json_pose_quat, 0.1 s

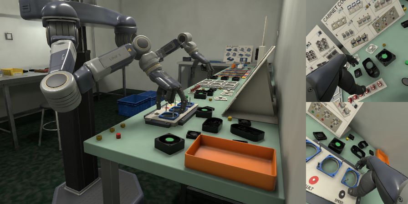R 488 -119 50, 0 0 -100, 100 -2 0, 70, tips 15 3 124, 24 88 125, 6 88 125, -10 43 56, -22 42 50. L 452 405 97, 0 0 -100, -100 1 0, 72, tips 15 -3 124, 24 -90 125, 7 -91 125, -10 -40 66, -22 -39 60. Base. Camera 775 -791 267, -45 85 -26, 88 47 0
{"right": {"position": [0.488, -0.119, 0.050], "rotation": [0.000, -0.713, -0.702, -0.001], "gripper": 0.070, "thumb": [0.015, 0.003, 0.124], "index": [0.024, 0.088, 0.125], "middle": [0.006, 0.088, 0.125], "ring": [-0.010, 0.043, 0.056], "little": [-0.022, 0.042, 0.050]}, "left": {"position": [0.452, 0.405, 0.097], "rotation": [0.002, 0.704, -0.710, 0.001], "gripper": 0.072, "thumb": [0.015, -0.003, 0.124], "index": [0.024, -0.090, 0.125], "middle": [0.007, -0.091, 0.125], "ring": [-0.010, -0.040, 0.066], "little": [-0.022, -0.039, 0.060]}, "base": [0.000, 0.000, 0.000]}

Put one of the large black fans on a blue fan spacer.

{"right": {"position": [0.489, -0.119, 0.078], "rotation": [0.000, -0.722, -0.692, 0.000], "gripper": 0.071, "thumb": [0.014, 0.003, 0.124], "index": [0.024, 0.091, 0.125], "middle": [0.006, 0.090, 0.125], "ring": [-0.010, 0.042, 0.060], "little": [-0.022, 0.041, 0.053]}, "left": {"gripper": 0.073, "index": [0.024, -0.091, 0.125], "little": [-0.021, -0.039, 0.060]}}
